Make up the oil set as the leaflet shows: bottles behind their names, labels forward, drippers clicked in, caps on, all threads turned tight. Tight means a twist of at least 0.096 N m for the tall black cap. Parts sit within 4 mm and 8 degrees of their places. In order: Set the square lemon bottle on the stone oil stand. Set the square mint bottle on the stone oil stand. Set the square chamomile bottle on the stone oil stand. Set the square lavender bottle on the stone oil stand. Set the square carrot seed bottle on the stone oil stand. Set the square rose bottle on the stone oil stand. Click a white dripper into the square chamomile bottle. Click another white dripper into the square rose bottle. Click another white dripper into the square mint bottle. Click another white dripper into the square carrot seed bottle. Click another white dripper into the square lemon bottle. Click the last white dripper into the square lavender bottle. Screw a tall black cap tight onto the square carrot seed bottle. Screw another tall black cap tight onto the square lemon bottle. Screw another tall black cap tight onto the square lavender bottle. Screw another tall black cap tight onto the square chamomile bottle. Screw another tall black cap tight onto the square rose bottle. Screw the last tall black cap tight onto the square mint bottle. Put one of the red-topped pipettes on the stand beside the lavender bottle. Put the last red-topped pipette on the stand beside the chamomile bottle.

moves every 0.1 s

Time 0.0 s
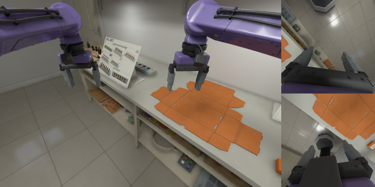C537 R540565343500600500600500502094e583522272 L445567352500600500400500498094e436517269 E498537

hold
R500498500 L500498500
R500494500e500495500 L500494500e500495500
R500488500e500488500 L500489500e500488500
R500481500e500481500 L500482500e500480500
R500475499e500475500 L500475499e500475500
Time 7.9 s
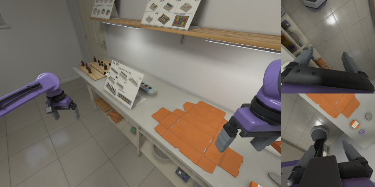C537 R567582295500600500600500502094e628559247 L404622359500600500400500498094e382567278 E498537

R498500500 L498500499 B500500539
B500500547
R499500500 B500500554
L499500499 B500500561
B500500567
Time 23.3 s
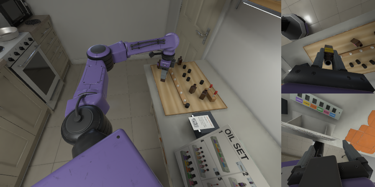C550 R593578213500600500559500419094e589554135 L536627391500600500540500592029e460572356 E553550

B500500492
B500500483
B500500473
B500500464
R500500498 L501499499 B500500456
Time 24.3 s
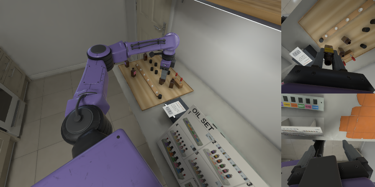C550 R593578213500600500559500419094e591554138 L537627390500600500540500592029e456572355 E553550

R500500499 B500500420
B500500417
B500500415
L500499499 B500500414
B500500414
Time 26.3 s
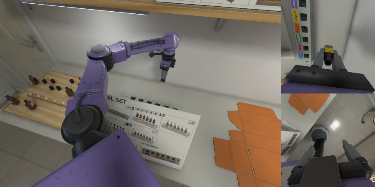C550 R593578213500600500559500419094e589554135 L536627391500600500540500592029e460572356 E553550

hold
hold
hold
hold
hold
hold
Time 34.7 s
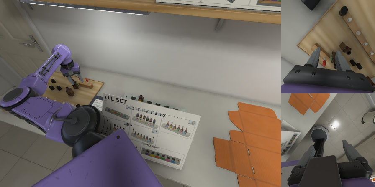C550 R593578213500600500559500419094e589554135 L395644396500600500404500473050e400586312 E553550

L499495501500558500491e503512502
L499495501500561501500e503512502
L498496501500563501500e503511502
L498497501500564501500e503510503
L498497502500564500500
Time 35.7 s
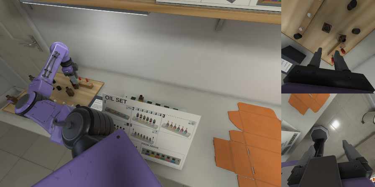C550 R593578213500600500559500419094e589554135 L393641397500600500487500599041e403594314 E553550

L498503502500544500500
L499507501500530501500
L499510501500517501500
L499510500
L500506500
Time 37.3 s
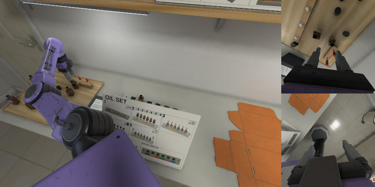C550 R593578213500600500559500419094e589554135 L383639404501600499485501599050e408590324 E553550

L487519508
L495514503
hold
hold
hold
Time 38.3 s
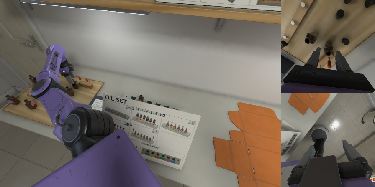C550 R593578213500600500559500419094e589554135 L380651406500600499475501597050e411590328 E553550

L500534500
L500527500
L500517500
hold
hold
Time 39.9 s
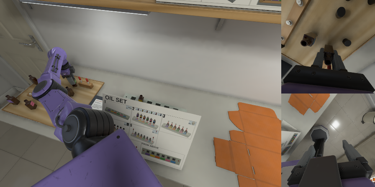C550 R593577213500600500559500419094e589554135 L380652406500600500476500597029e411591327 E553550

L518439494499508500500
L537450489499514500500
L556466482499520500500
L573480477499526500500
L583491473499530499500e487511471
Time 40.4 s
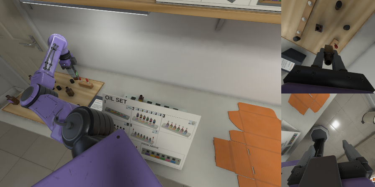C550 R593578213500600500559500419094e589554135 L395633402499600501495499600029e405591319 E553550

L587497471499533499500e491509478
L588500471499536499500e495508485
L588501471498538499500e498504493
L588501472498539499500e501503500
L589501472498540499500
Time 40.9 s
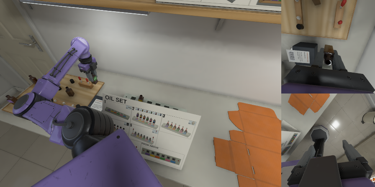C550 R593578213500600500559500419094e589554135 L429632390498600500542500591029e402594313 E553550

L589500472499541498500
L589500472499542499500
L588500471499542499500
L588500471499542499500e518494533
L588501472499541499500
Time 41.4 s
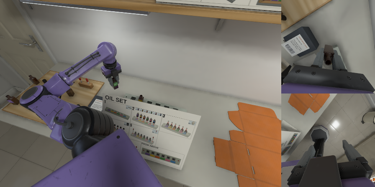C550 R593578213500600500559500419094e589554135 L464632379499600500584501554029e406592321 E553550

L588500472500540499500
L588500472500539499500
L588501471500538499500
L588502472499536499500
L586508472499534499500
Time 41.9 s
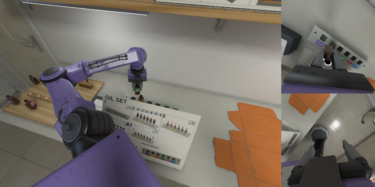C550 R593578213500600500559500419094e589554135 L499633368499600500600501503029e421582340 E553550

L583516474500531499500
L572527477500526498500
L555538482500521498500
L535540488500514498500
L518536494
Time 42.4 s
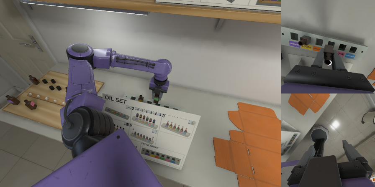C550 R592578213500600500559500419094e589554135 L525644359499600500595501469029e444568353 E553550

L507525498
L502514500
hold
hold
hold
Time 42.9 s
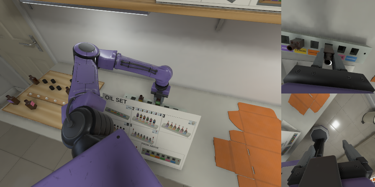C550 R593578213500600500559500419094e589554135 L527650359500600500594500466029e448568353 E553550

hold
L500500500
L500501500
L501503501
L501505501
L501507501
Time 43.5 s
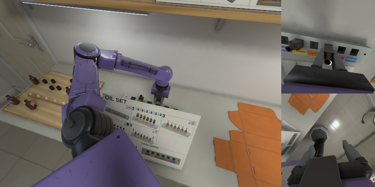C550 R593578213500600500559500419094e589554135 L527651359500600500594500467029e448568354 E553550

L500507500
L499508500
L499507499
L500508500
L500508500
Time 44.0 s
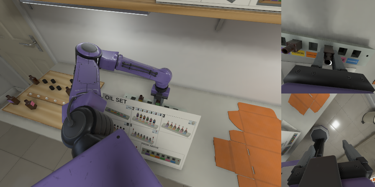C550 R593578213500600500559500419094e589554135 L527654359500600500594500466029e449569354 E553550

L500508500
L500507500
L500507500
L500507500
L500507500
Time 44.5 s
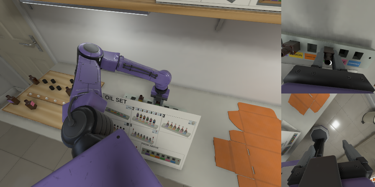C550 R593578213500600500559500419094e589554135 L527657359500600500594500466029e450569354 E553550

L500506500
L500504500
hold
hold
L500501500500501500510
hold
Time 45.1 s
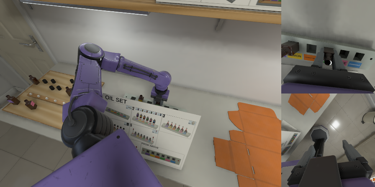C550 R593578213500600500559500419094e589554135 L527659359500600500594500466039e451569354 E553550

hold
hold
L500499499
L500491499e495502499
L499479500500499500500
L494464502500495500500
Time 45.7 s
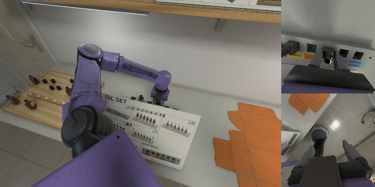C550 R593578213500600500559500419094e589554135 L527657359500600500594500466039e450570354 E553550

L485452504500489500500
L466452509500479500500
L445459515500469500511
L428472522499459501500
L419483527499452501500
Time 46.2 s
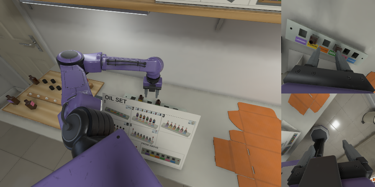C550 R593578213500600500559500419094e589554136 L513639364501600500600499495050e430575347 E553550

L415492531499446501500e443543453
L415497533500442501500e454536453
L415499534500439502500
L415500535500437502500
L414501534499435502500
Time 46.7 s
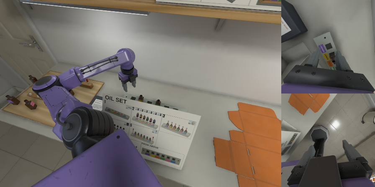C550 R593578213500600500559500419094e589554135 L480637377501600500574499567050e411590329 E553550

L413501533499434501500
L413501531500433501500
L413501529500433501500e486502476
L412500526500433502500e489501480
L411500522500433502500
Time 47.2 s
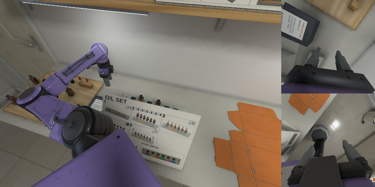C550 R593578213500600500559500419094e589554135 L446637389501600500492500600050e404591317 E553550

L410500517500435501500
L409500513500436501500
L408500506500439501500e493496486
L407500501500441501500
L408502493500445501500
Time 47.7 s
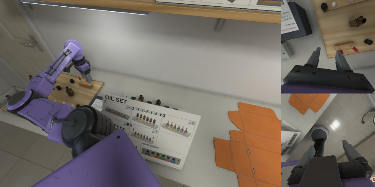C550 R593578213500600500559500419094e589554135 L411637395501600499419501558050e401589312 E553550

L410504487500450501500e494495488
L420507483500457501500e496500488
L431512482500466501500
L452517486501477501500
L472520491500487501500
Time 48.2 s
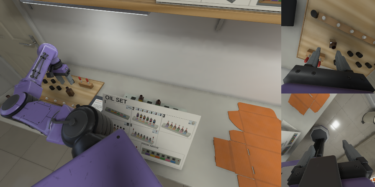C550 R593578213500600500559500419094e589554135 L381641389501600499400501506050e400589308 E553550

L488516496
L496509498500498501500
hold
hold
L500500500
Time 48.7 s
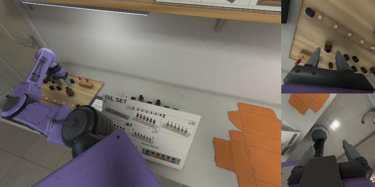C550 R593578213500600500559500419094e589554135 L377645388500600500400500501050e399590307 E553550

hold
L500504501
L500513500
L500523500
L499532500e504513502
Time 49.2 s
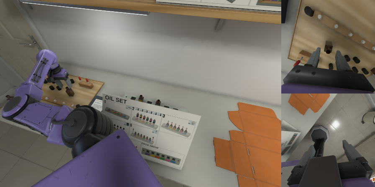C550 R593578213500600500559500419094e589554135 L377648388500600500400500501050e400591308 E553550

L499535500e505516502
L500532500
L500524500
hold
hold
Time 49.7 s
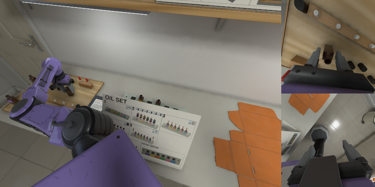C550 R593577213500600500559500419094e589554135 L377659388500600500400500501050e401596309 E553550

hold
hold
L500500500500500500470
hold
hold
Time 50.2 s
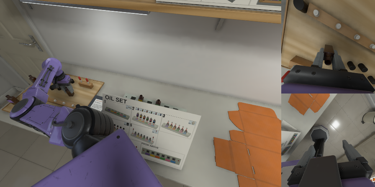C550 R593577213500600500559500419094e589554135 L377660388500600500400500501029e401596309 E553550

hold
L501496500
L501487500
L504473502500503500500
L511457505500510500500e496486501
L524446511500519500500e498485503
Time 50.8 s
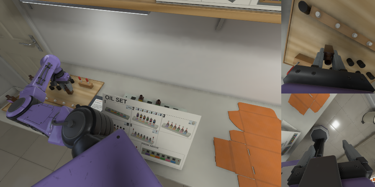C550 R593577213500600500559500419094e589554135 L378653389500600500400500504029e400593308 E553550

L543446517500527500500e500486508
L559454520500533500500e502488513
L573467518500537500500
L581479512499540500500
L585489502499542500500
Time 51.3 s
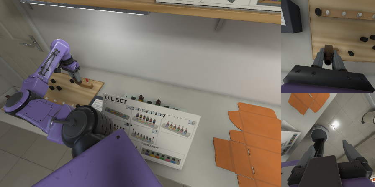C550 R593578213500600500559500419094e589554135 L400636395499600500411499546029e401589311 E553550

L587495493499544499500e503503505
L587499484499546499500e502505502
L585500478500548499500e503508503
L584500472499549499500e503506504
L583500469499550499500
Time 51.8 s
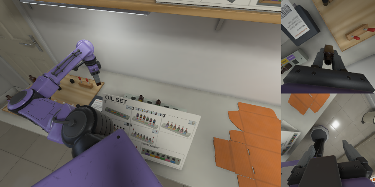C550 R593578213500600500559500419094e589554135 L434635390499600500456499590029e402590313 E553550

L582500466499551499500
L581500465499552499500
L581500464499553499500
L581500464499553499500e515497528
L581500465499552499500e521495535
